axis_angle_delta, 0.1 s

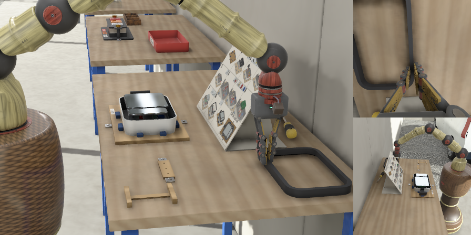R 651 -429 31, 0 0 -100, -92 38 0, 10. Base. Camera -339 -1538 658, 50 80 -33, 85 -53 1

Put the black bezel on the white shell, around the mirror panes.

position: 0.0 0.0 0.7; gripper: 0.0
base: 0.0 0.0 0.0
